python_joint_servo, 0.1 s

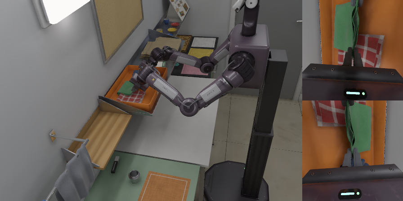R joints 41 -8 -18 77 -36 -77 -35, 682 31 410, 57 24 -78, 81 0 59, 4. L joints 51 26 -26 82 -76 -47 7, 679 151 412, 58 -24 -78, -81 0 -59, 4. Torso joints 945. Base. Camera 117 1398 1324, 28 -75 -59, -95 -28 -8
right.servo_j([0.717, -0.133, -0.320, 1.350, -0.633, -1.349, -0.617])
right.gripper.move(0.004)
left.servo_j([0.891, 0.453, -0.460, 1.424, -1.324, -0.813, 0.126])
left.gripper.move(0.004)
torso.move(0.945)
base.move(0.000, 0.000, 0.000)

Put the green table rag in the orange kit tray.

right.servo_j([0.707, -0.146, -0.306, 1.346, -0.644, -1.373, -0.618])
right.gripper.move(0.001)
left.servo_j([0.897, 0.444, -0.460, 1.404, -1.363, -0.811, 0.155])
left.gripper.move(0.000)
